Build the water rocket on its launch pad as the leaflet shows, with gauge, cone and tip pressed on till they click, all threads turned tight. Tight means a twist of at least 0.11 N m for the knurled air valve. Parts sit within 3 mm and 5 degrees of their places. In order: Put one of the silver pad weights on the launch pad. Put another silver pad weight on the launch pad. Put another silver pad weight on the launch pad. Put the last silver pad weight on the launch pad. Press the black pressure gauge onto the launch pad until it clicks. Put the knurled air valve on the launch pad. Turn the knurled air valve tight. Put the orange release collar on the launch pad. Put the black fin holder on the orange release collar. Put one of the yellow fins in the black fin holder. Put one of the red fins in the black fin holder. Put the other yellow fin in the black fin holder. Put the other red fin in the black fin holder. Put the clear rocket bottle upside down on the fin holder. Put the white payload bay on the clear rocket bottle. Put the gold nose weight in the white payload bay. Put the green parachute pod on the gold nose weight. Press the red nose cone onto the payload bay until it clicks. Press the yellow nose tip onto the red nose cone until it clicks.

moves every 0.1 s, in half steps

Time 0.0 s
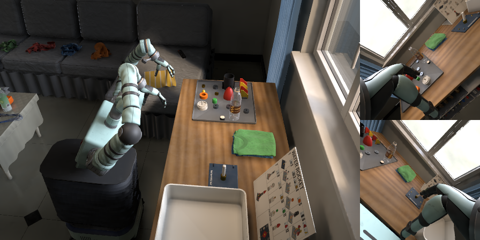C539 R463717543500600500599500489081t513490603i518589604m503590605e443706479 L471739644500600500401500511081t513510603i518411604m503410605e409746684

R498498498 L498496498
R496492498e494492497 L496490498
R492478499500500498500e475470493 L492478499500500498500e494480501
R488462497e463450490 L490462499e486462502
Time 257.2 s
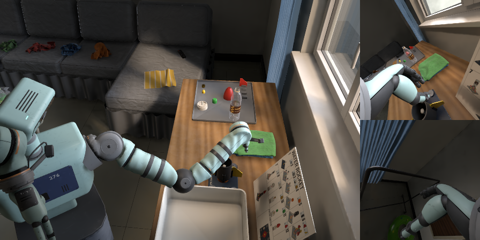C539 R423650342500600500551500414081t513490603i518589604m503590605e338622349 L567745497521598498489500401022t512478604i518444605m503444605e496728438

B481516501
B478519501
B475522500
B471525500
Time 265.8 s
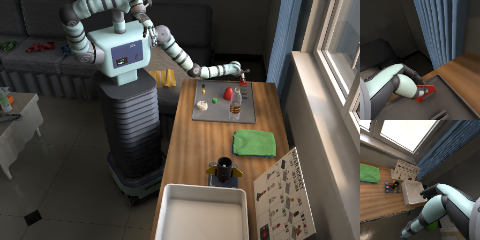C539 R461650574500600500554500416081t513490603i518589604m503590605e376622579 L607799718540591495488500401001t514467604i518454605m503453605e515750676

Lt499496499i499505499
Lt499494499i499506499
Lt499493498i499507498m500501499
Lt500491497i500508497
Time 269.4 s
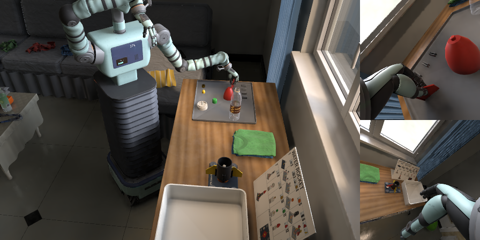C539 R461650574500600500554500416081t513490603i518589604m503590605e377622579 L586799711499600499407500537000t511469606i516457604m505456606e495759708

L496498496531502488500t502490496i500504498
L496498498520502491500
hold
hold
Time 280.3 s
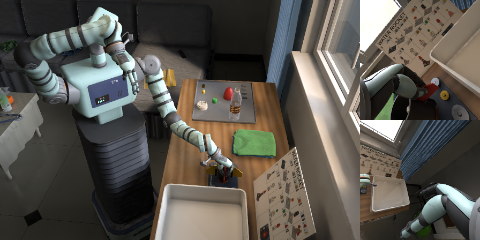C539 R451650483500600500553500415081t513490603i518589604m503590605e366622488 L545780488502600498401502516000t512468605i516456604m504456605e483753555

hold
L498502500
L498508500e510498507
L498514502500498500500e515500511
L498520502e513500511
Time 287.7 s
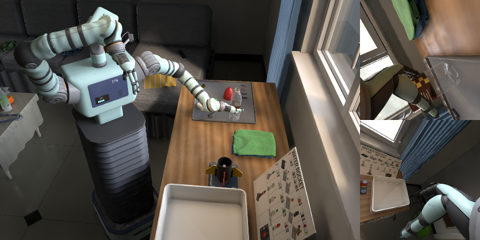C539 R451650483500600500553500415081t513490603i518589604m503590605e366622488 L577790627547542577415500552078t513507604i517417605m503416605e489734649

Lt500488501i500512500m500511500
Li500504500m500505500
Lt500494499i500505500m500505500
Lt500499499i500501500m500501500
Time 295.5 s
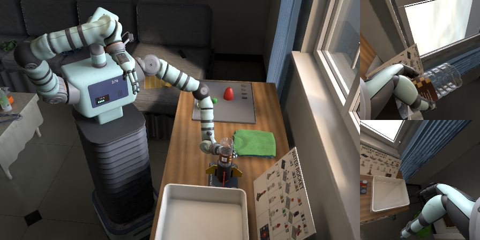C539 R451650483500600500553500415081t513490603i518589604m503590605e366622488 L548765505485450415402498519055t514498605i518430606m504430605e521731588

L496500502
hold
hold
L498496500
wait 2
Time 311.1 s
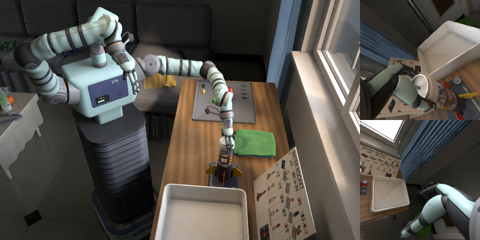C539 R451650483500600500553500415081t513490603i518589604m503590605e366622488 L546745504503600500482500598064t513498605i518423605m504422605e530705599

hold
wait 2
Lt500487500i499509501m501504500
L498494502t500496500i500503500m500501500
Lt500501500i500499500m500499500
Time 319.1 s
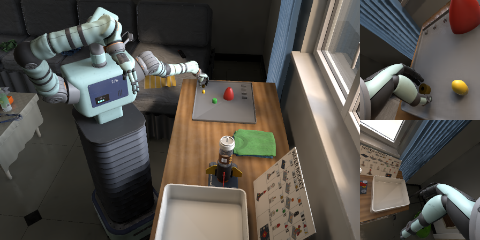C539 R451650483500600500553500415081t513490603i518589604m503590605e366623488 L536805718500600500416500445033t513483605i518438606m504438606e469737656

Lt500497500i500503500m500503500
Lt500493499i500505499m500503499
Lt500500499m500504500
Lt500496499i500505499m500503499
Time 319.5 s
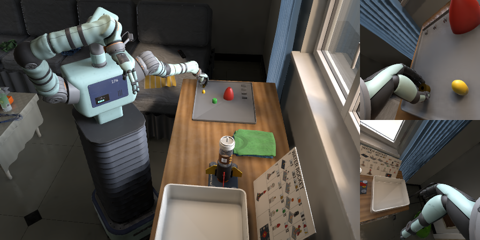C539 R451650483500600500553500415081t513490603i518589604m503590605e366623488 L536805718500600500416500445019t513477604i518445605m504445605e469737656

Lt501493498i500507498m500503499
Lt501490498
hold
Lm500502499
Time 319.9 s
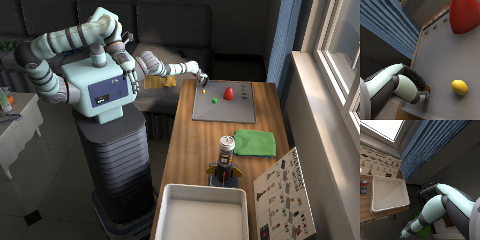C539 R451650483500600500553500415081t513490603i518589604m503590605e366623488 L536805718500600500416500445017t513476604i518447605m504446605e469737656

Lm500503499
Li499506499
hold
L498482498
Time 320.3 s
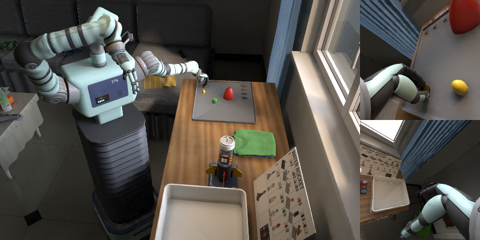C539 R451650483500600500553500415081t513490603i518589604m503590605e366623488 L536805718500600500416500445017t513476604i518447605m503446605e469737656

L500456496
L501430482500502500500e452500509
L500406458500506500500t501490497i500507498e436502508
L500400434500510500500t501489497i500508497
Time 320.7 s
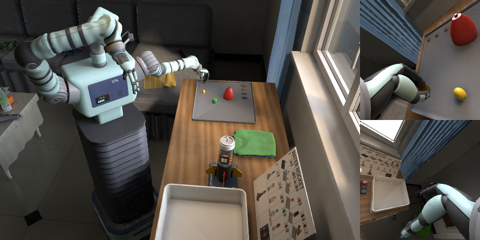C539 R451650483500600500553500415081t513490603i518589604m503590605e366623488 L536792714500600501415500447017t513476604i518447606m503446605e458737658

L503408416498512500500t501487496m500504499
L504422406498514500500
L506430397498516500500
L506438391498518500500
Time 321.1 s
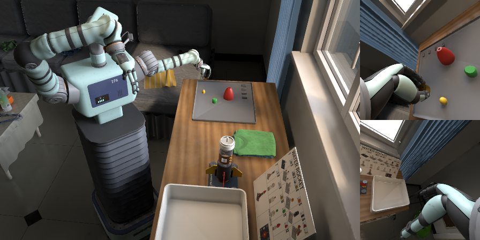C539 R451650483500600500553500415081t513490603i518589604m503590605e366622488 L537774694500600501411501455016t513475604i518448605m503446605e447736659

L503442390498518500500
L505446385496518500500e492498500
L505450385496518500500
L505454383498518502500
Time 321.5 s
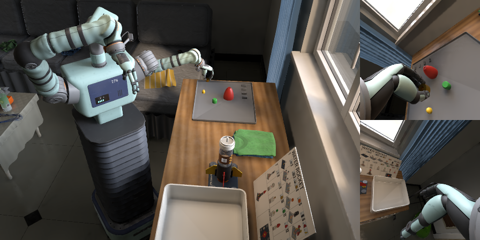C539 R451650483500600500553500415081t513490603i518589604m503590605e366622488 L538763669500600501406501467016t513475604i518447605m503446605e444735659

L505456381498518502500
L505458381498520500500e529492508
L505460381498520500500e539492508
L507460381498518500500e553488509
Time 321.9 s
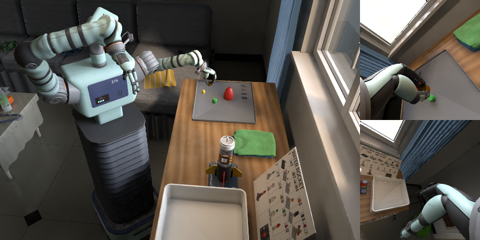C539 R451650483500600500553500415081t513490603i518589604m503590605e366623488 L539754643500600501402500480016t513475604i518447605m503446605e450733661

L507462379498518500500e565484508
L505466380498520502500e575480508
L505466380498520502500e586476503
L505466380498518500500e596472494
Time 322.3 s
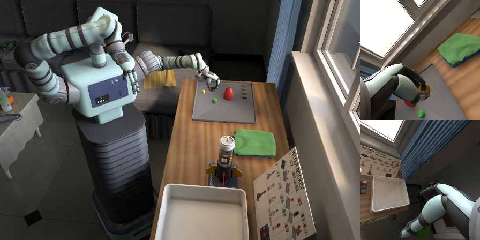C539 R451650483500600500553500415081t513490603i518589604m503590605e366623488 L541747617500600501400500494016t513475604i518447605m503446605e466729662

L505466380498518500500e605464486
L505468380498520500500e611460473
L505470378498520500500e612456465
L505470378498520500500e613450451
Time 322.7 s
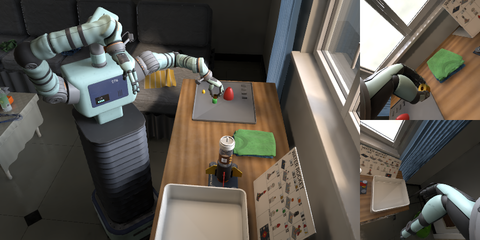C539 R451650483500600500553500415081t513490603i518589604m503590605e366622488 L542741591500600501400500508016t513475604i518447605m503446605e490720657

L505470378498518500500e610444437
L505472380500518500500e602440430
L505472378498520500500
L503472378498520500500
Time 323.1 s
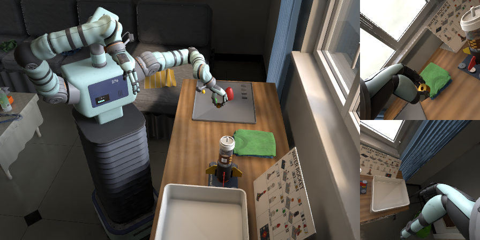C539 R451650483500600500553500415081t513490603i518589604m503590605e366623488 L544736563500600501402500522016t513475604i518448605m503446605e513705642

L503474380498520500500e567426408
L505474381496518500500e554460403
L507474385496518500500e546512399
L507476383496518500500t501489497m501505498e538552392
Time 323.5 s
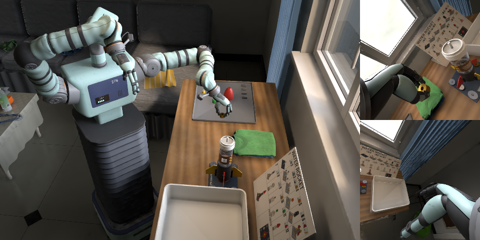C539 R451650483500600500553500415081t513490603i518589604m503590605e366622488 L545732538500600502406499535016t513475604i518448605m503446605e526696620

L503478378496520500500e529558380
L501482382498520498500e517550381
L502486394498518498500
L499492416498514498500
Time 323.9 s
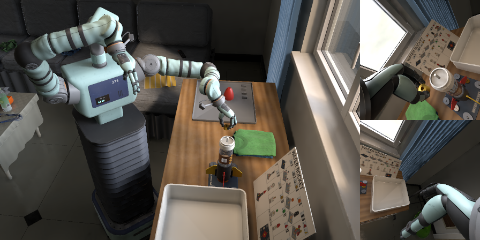C539 R451650483500600500553500415081t513490603i518589604m503590605e366622488 L546729512499600501412499547016t513475604i518448605m504446605e530706595

L497504446498508498500
L498506474
L500502492498502500500
L498498498498502500500t500492498i499505498m500503498
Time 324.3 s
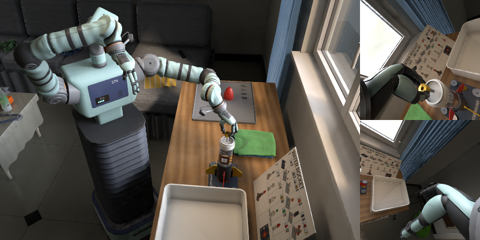C539 R451650483500600500553500415081t513490603i518589604m503590605e366622488 L546731505500600501414499550016t513475604i518448605m504446605e529709588

hold
Lm500503499
L496496498t501492498
L496500496498500498500
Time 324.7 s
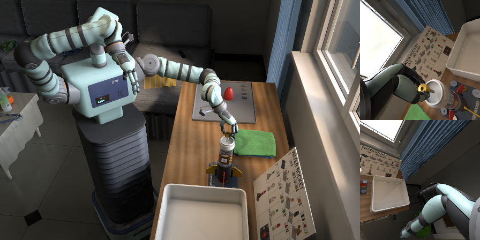C539 R451650483500600500553500415081t513490603i518589604m503590605e366622488 L546731504500600500414499551017t513476604i517447605m504446605e529709588

L496502496
L498502498
L500502500
L500502502
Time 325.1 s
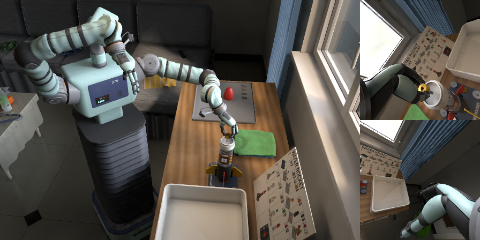C539 R451650483500600500553500415081t513490603i518589604m503590605e366622488 L547732504500600500414501551017t513476604i517447605m504446605e529711587

L498502502
L498502500
L496502500
hold
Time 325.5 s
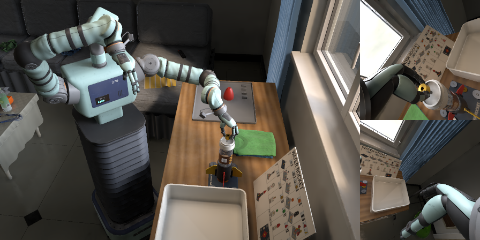C539 R451650483500600500553500415081t513490603i518589604m503590605e366622488 L547734504500600500414500551017t513476604i517447605m504446605e529711588

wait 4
L496496502
hold
hold
L496502500
L496510500
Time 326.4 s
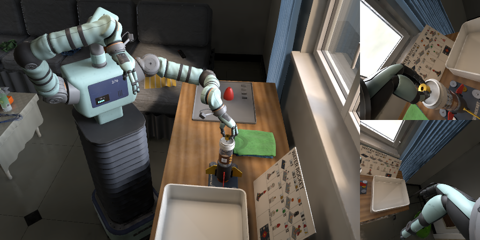C539 R451650483500600500553500415081t513490603i518589604m503590605e366622488 L547735504500600500414501551017t513476604i517447605m504446605e529712588

L498516500
L498516500
L496512502
L496506502
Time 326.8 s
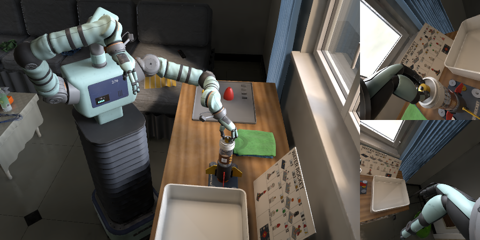C539 R451650483500600500553500415081t513490603i518589604m503590605e366622488 L547739504500600500414501551017t513476604i517447605m504446605e528714589

hold
L496498500
hold
hold
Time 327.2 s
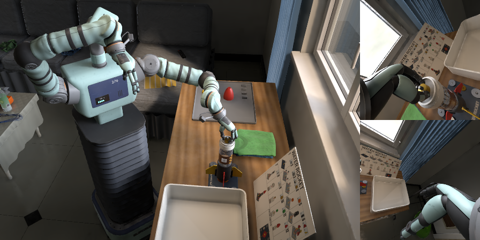C539 R451650483500600500553500415081t513490603i518589604m503590605e366622488 L547739504500600500414501551017t513476604i517447605m504446605e528714589

Lt500494498i500504499m500503499
L498494500t500498500i500501500m500501500
L498492500t500501500i500499500m500499500
Lt500501500i500499500m500498500
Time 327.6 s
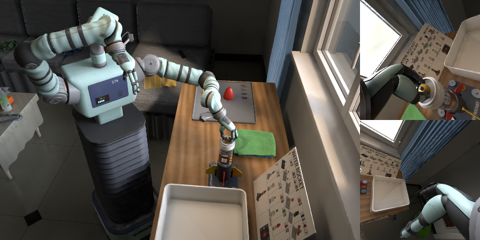C539 R451650483500600500553500415081t513490603i518589604m503590605e366622488 L547739504500600500414500551019t513477605i518446605m504445605e528714589

L496492502t500501500i500498500m500498500
L498490502t500502500i500497500m500497500
L508476502t500505500i500494500m500495500
L522458505500498500500t500511500i500489500m500489500
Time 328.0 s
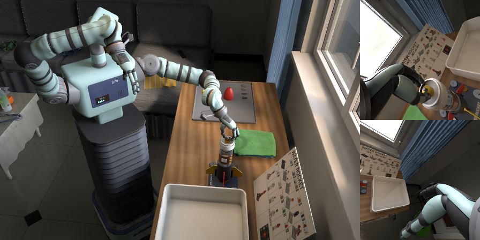C539 R451650483500600500553500415081t513490603i518589604m503590605e366622488 L548735504500600499414501551027t513480604i518442605m504441605e529712589

L549442515500492500500i500490500
L574434530502484500500i500493500
L579434549500476500500
L572438568500468498500
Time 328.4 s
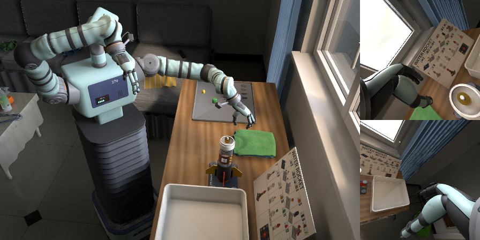C539 R451650483500600500553500415081t513490603i518589604m503590605e366622488 L564722512500600500407500537043t512488604i518433605m504433605e531704590

L563446584500462498500
L556454595500456498500e502464540
L548462603502452498500e499464546
L540470608502450500500e495464550
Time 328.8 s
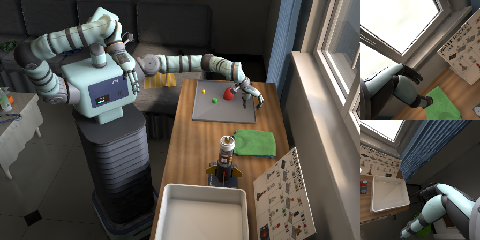C539 R451650483500600500553500415081t513490603i518589604m503590605e366623488 L577713534500600500400500504043t513489604i518433605m504432605e531695601

L533476610502448500500
L527482613502446500500
L523490617502446500500
L519494619502446500500
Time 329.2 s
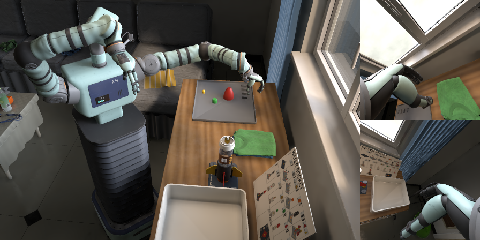C539 R451650483500600500553500415081t513490603i518589604m503590605e366622488 L584711559500600500407500464044t513489604i518433605m504432605e528685614

L513500619502446500500
L509506620502444500500
L505510620502444500500
L501514620502446500500
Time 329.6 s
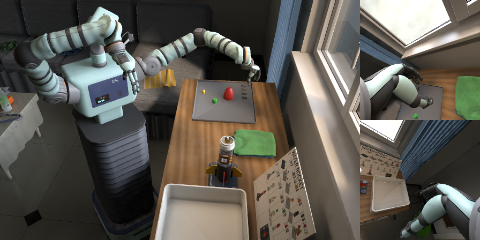C539 R451650483500600500553500415081t513490603i518589604m503590605e366622488 L587713585500600500429500429044t513489604i518433605m504432605e521671624

L497520618502446500500
L493524617500446500500
L489528615500448500500
L487534613502448502500
